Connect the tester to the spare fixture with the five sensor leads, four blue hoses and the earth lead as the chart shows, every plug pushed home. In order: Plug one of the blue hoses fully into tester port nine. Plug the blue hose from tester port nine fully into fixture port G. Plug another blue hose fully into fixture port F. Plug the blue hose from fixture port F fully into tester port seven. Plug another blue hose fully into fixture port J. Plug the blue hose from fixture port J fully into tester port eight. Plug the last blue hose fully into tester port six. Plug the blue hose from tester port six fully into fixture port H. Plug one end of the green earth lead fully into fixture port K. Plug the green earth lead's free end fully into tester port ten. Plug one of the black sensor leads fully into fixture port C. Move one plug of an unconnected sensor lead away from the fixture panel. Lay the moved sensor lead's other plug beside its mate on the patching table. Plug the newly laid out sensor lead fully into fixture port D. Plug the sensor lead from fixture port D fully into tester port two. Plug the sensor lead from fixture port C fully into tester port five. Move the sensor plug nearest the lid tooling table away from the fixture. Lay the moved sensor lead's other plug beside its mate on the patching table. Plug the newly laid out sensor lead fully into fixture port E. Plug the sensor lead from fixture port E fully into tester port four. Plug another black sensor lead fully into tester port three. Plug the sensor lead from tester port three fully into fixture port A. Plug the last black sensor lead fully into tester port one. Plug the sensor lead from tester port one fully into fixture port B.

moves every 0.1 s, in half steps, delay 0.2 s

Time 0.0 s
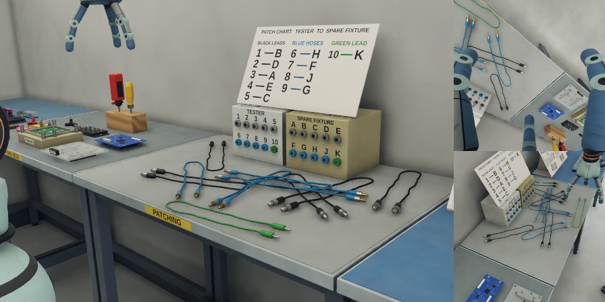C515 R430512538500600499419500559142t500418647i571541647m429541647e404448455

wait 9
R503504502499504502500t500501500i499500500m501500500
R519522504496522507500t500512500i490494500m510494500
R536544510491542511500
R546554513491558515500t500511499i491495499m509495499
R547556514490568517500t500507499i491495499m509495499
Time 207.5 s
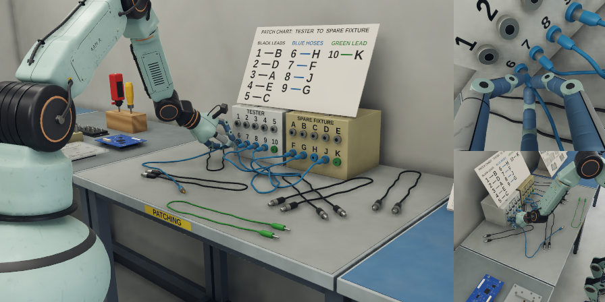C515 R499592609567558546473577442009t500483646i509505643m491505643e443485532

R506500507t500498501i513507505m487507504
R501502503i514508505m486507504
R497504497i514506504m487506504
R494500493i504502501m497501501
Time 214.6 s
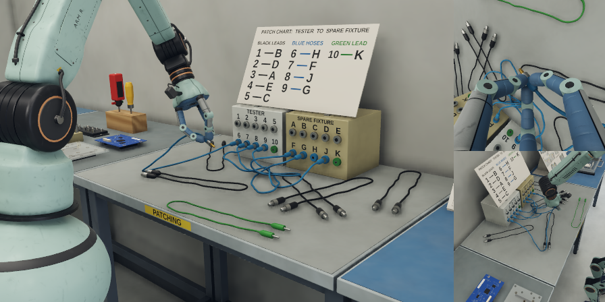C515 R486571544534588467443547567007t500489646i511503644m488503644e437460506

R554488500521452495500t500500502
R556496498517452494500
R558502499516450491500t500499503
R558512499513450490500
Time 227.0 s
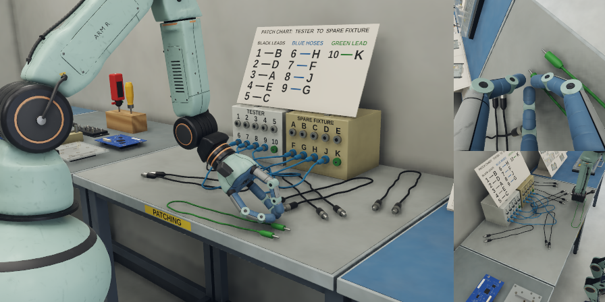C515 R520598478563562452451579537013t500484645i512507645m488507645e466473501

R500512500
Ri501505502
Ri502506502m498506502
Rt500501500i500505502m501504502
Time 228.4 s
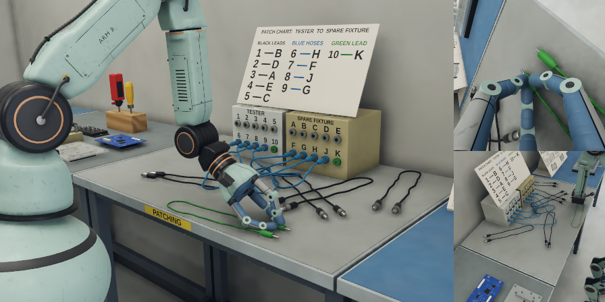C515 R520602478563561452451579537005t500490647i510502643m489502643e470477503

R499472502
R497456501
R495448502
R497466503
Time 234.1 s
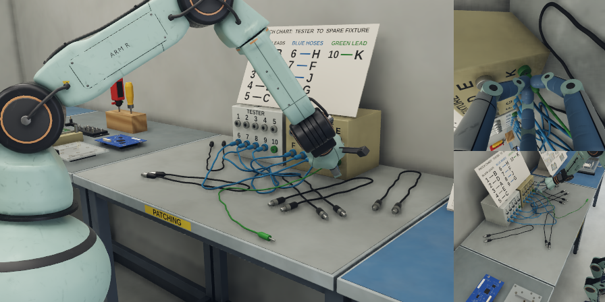C515 R563592546533552579436574479003t500493646i509505643m490503644e489491486

R490504494497508503500t500496500i504503500m496504500
R488504491497510503500
R492504493t500494500i501501501m498502501
Rt500494500i499500501m501501501
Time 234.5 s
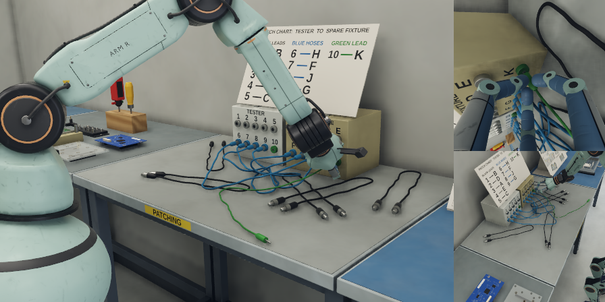C515 R562592545535553577434573480010t500490646i513506643m486504643e488489486

R500500500i500500502m500502502
Ri501501502m500502502
Rt500503501i492496501m509496501
Ri482490489m518490489
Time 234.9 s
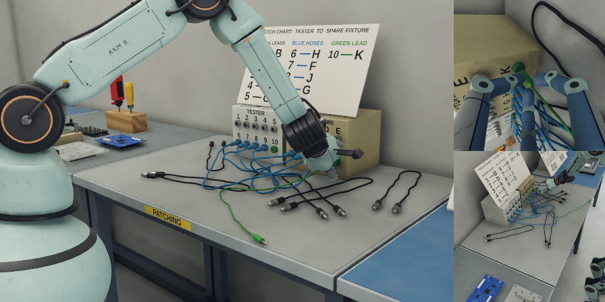C515 R561593544537554576434572481016t500483646i514507645m485507645e487488486

Ri482490488m519490488
Ri482490487m519491487
Rt500503499i481493487m520494487
Rt500504498i480495486m521496486
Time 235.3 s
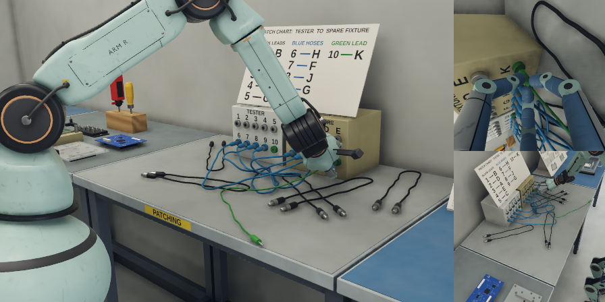C515 R561593544537554576434572481006t500485647i508503643m491502644e487488486

Rt500506497
Rt500507497m520496487
Rt500507497
hold
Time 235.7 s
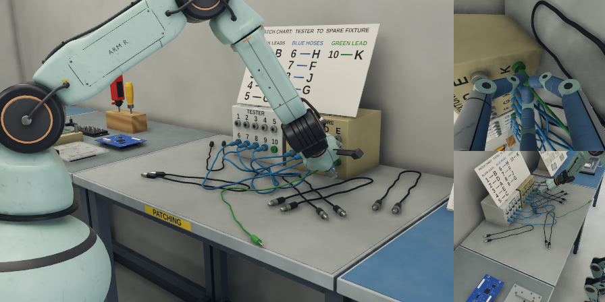C515 R561593544537554576434572481005t500486647i508502643m491502643e487488486

hold
R505498504
R510498508
R513500511
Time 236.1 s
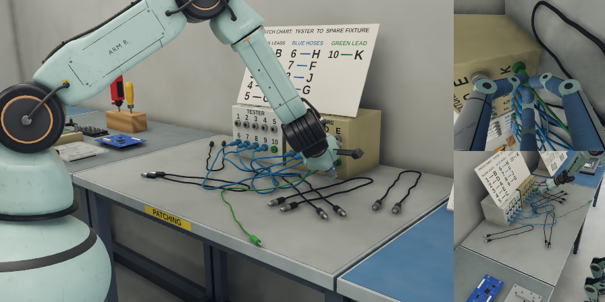C515 R561593544537554576434572481005t500486647i508503643m491503644e487488486

R514500514
R515500517
R515500517t500497501
Rt500494502
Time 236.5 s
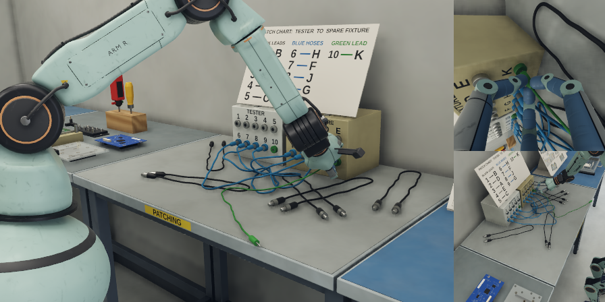C515 R562592545537554576433572481005t500489646i508506643m491506643e488489487

R510500513t500492503
hold
Rt500501500
Rt500498499i493497497m508498497
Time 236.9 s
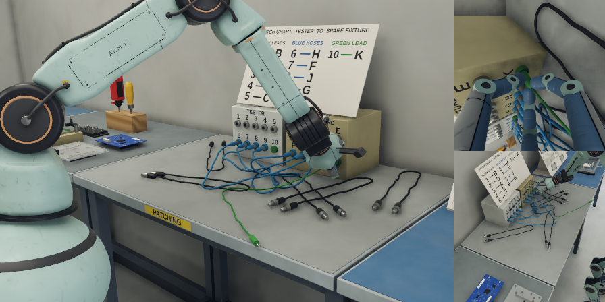C515 R563592546537554576433572481008t500484647i508506642m491506643e488490487

R506502507t500497498i513506505m488506504
R503502503i515507505m486507504
R498504499i516506505m486506504
R493504495t500499500i506502501m495502501
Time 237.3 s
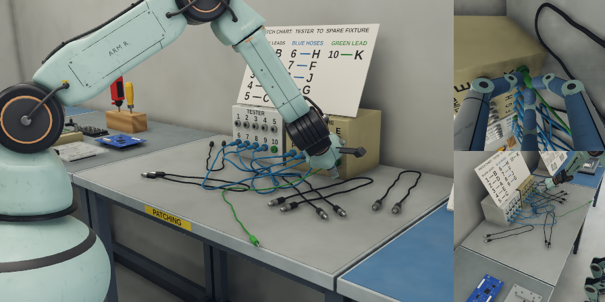C515 R563592546537554576434572481013t500481647i510508643m490508644e488489487

R491498490i499499500m501499500
R491492486i496498499m503499499
R484480470499502502500
R475468454499504504500
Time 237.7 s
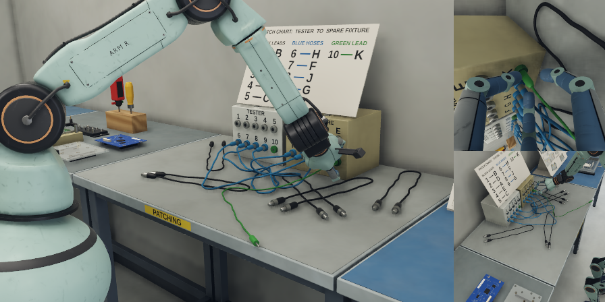C515 R562593545537554576434572481031t500479646i522512647m479512647e488489487

R464464443494516510500
R455466439488532521500i499500500
R450470446484540526500
R449474450481544527500
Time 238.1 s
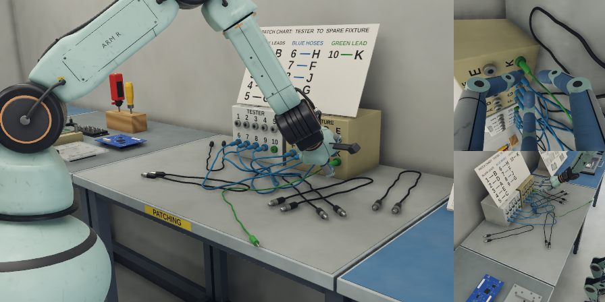C515 R557587536540556572430570484028t500479646i519511647m481511646e482480483

R451480455482546525500
R452480458484548524500
R453482460486548520500
R455484461485548518500
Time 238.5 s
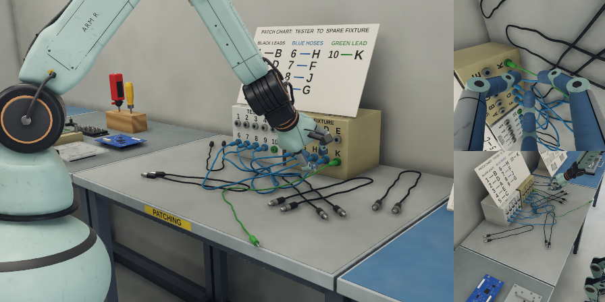C515 R546581523548572550416554502027t500479646i519511647m481511646e466465482

R460488465486544514500
R472492474489534511500
R484500487493518506500
hold
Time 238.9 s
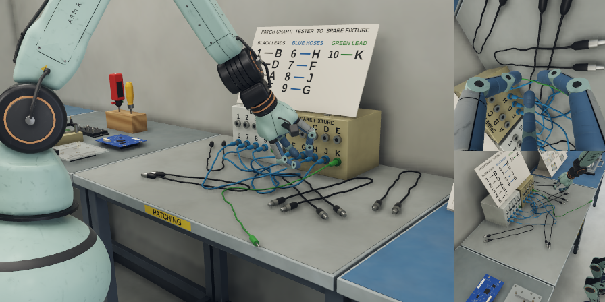C515 R537578514551582525415545527027t500479646i519511647m481511646e454457482

hold
hold
hold
R476496478496516505500
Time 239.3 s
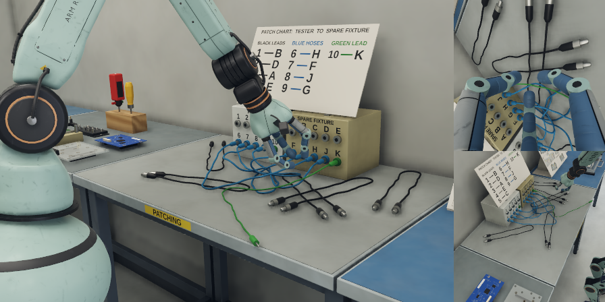C515 R535578512550584519416543532027t500479646i519511647m481511646e452456482

R454490454489536511500
R438488444483556511500
R433494440479568511500
R437500441473572504500
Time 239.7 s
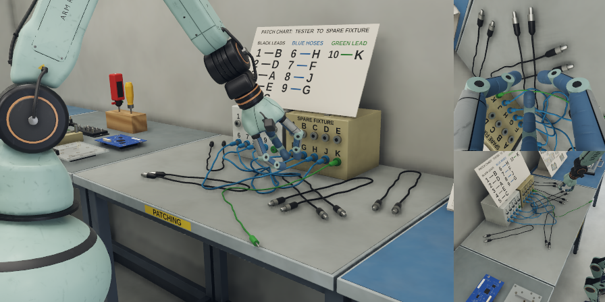C515 R528576505548587505421541545027t500479646i519511647m481511646e448454481

R438510444466572500500
R441520443459568495500
R443532441452564490500
R455544444451554489500
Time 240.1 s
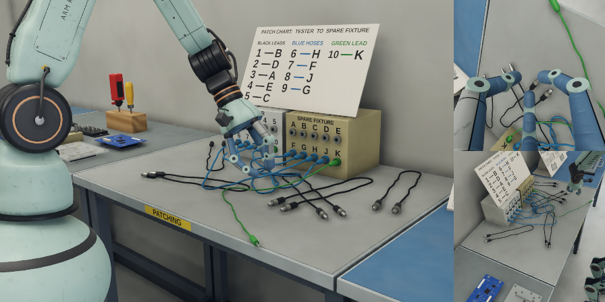C515 R514577491539584463451553569027t500479646i519511647m481511646e445454485

R469552447454542491500
R486548458472524495500
R498536471
R501520486
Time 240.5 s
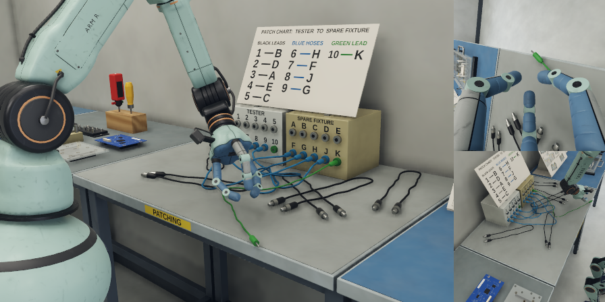C515 R505586478525563427480577560027t500479646i519511647m481511646e458466499

hold
hold
hold
R504508480498502499500t500502500i498499500m503498500
R508518462t500506498i491495496m508495497
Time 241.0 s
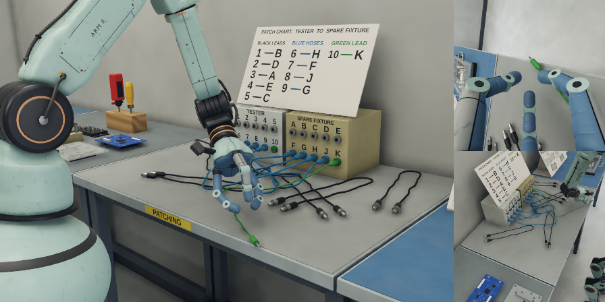C515 R506589476524562425481579559027t500479646i519511647m481511646e462470502

R512526453500504500500t500502500i498499500m502499500
R510528452t500509496i488493494m511494494
R507530464500502500500t500498501i502501501m498501501
R505530476i503502502m497502502
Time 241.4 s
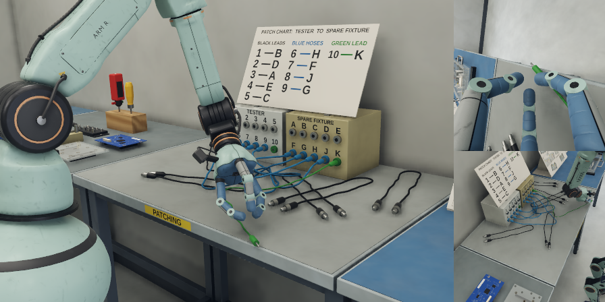C515 R507593469522561424482579559017t500483645i514508645m486508645e466473500

R502522488
R501514498
R504508501
R509504504i501500500
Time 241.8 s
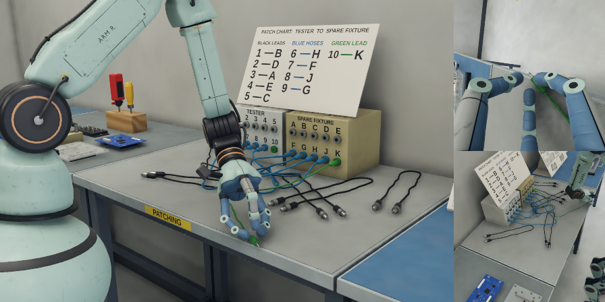C515 R508599463521561424483579559020t500481646i515509646m484509646e471477499

R515500506
R518500509
R522500511
R522500509
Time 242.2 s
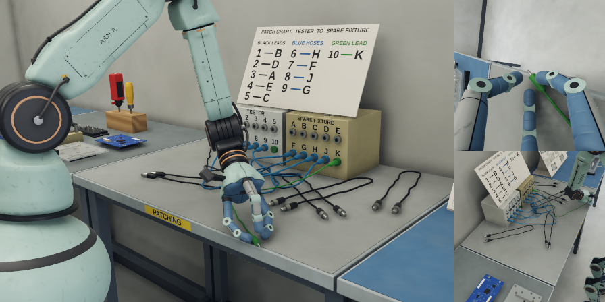C515 R510600464522561424483579559022t500481646i516509647m484509647e472478500

R520500508
R515500506
hold
R498496499
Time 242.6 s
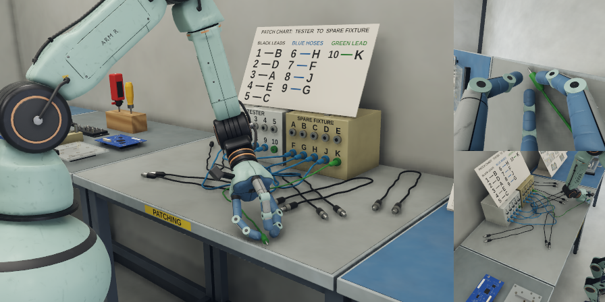C515 R515600466521561424483579559022t500481646i517509647m484509647e474480500

R494488498
R494478504
R489468528
R484464552
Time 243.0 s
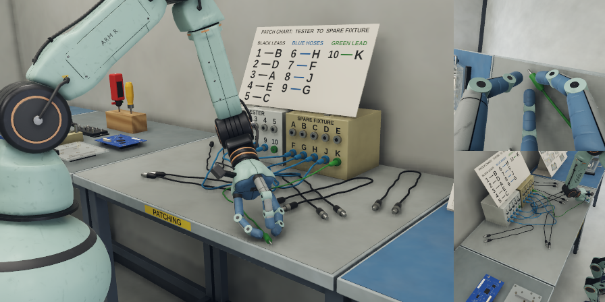C515 R515599466522561424483579559022t500481646i517509647m484509647e473479500

R484466563
R485472561500502500500
R488486536
hold
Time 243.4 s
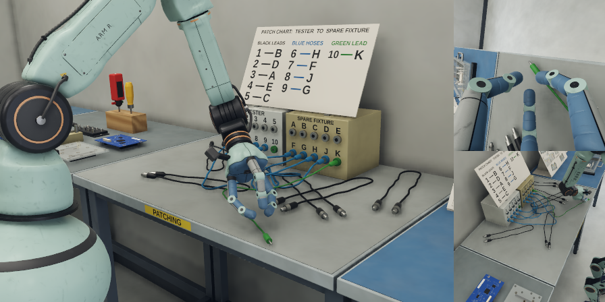C515 R512591475522561424483579559022t500481646i517509647m484510647e467474502

hold
R501500498
R501500496
R508508480500502500500
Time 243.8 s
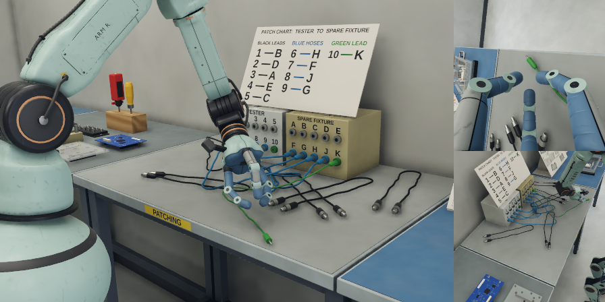C515 R511589480521561424483579559022t500481646i517509647m484510647e465474503

R513516460
R515524450500504500500
R514530448
R512532459500502500500
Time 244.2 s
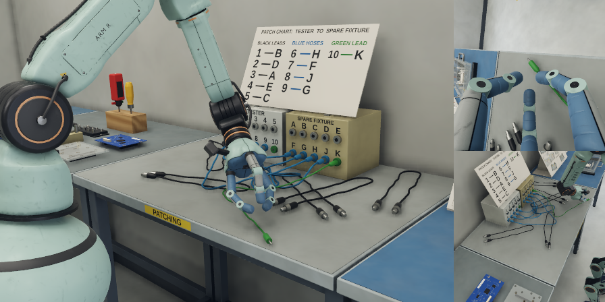C515 R512591476521561424484579559022t500481646i517509647m484510647e467474502

R508530473500502500500
R503532486
R501532496
R500520500
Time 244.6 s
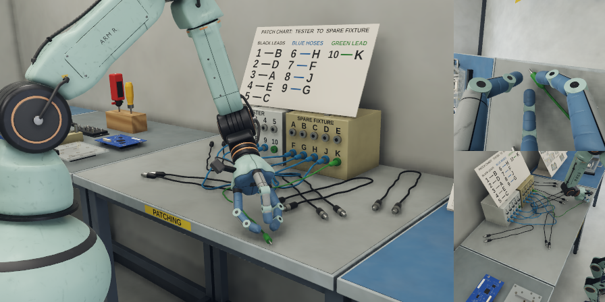C515 R515598467518561423485579560022t500481646i517509647m484510647e473479500

R500510500
Ri500505501
Rm499506501
Rt500509500i489499500m512497499
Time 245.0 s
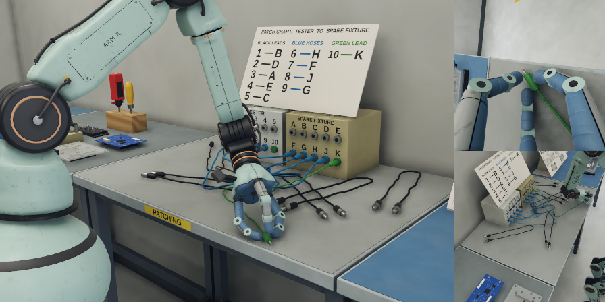C515 R515602466519561423485579559019t500481646i516504646m484505645e475482501

Ri480494490m519493490
Ri482494490m517494491
Ri487499492m513498492
Rt500503500i488501494m512500494
Rt500504500
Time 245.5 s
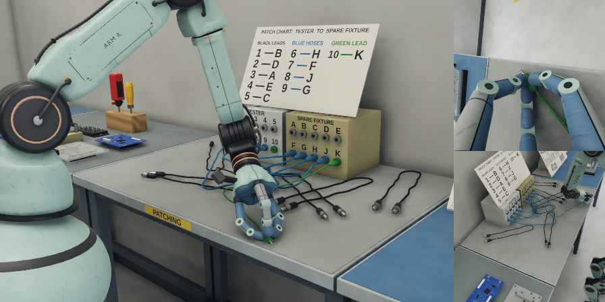C515 R515602466518561423485579560006t500488647i511501644m489501644e476482501

Rt500505499
hold
hold
hold
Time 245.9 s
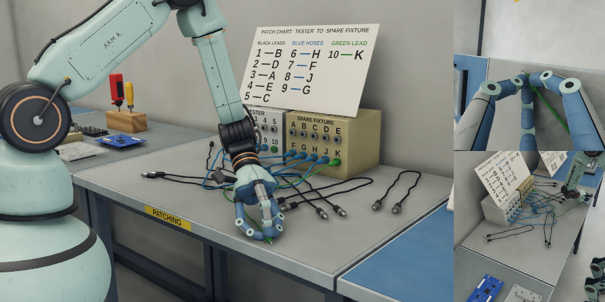C515 R515602466518561423485579559005t500490647i511502644m489502644e475482501

R500488500
R500472500
R499456504t500498499
R498450506t500496499
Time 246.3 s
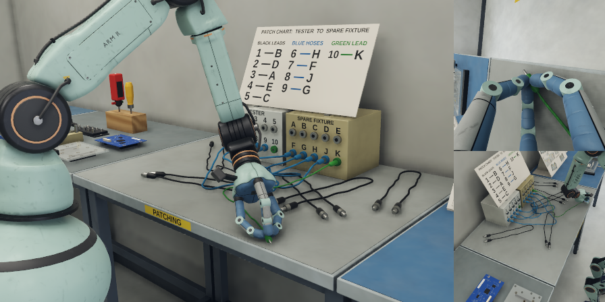C515 R515600466519561423485579559003t500492647i510504644m490503643e475481500

R499466504t500495499
Rt500497500
Rt500501501
hold
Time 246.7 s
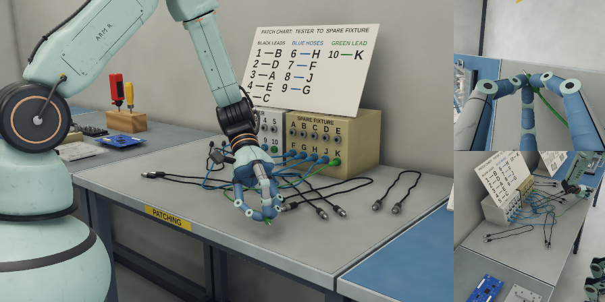C515 R515592467519561423485579560006t500488646i510504644m490503643e470475498

R500494500
R499468502
R500440506503498499500
R497428525513488499500
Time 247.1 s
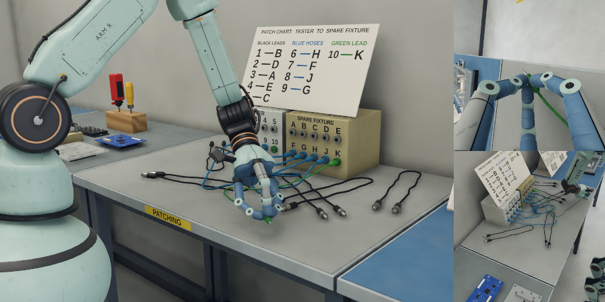C515 R515591467518561423485579560005t500489647i510504644m490503643e470474498

R495430545523478501500
R497448563528468505500
R499464575529460507500
R499472579529456507500
